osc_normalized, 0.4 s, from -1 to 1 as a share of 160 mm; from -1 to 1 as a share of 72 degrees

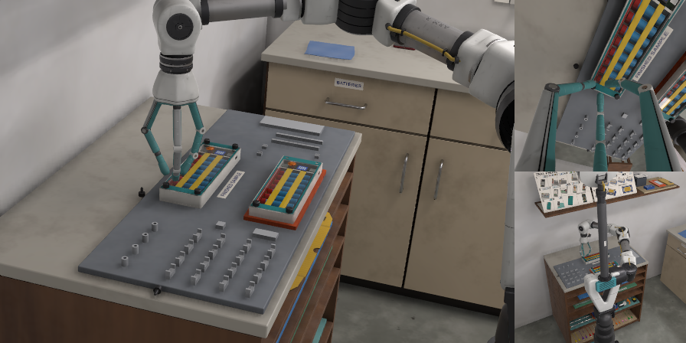R 680 -131 70, -2 1 -100, -100 3 2, 22, tips 0 -17 200, 15 9 199, -15 9 199. Base. Camera 109 1169 757, 27 -86 -43, -94 -33 7

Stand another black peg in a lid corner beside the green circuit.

[0.292, -0.004, -0.125, -0.005, -0.001, 0.034, 0.75, 0.000, 0.000, 0.000, 0.000, 0.000, 0.000, 0.000, 0.000, 0.000, 0.000, 0.000, 0.000]
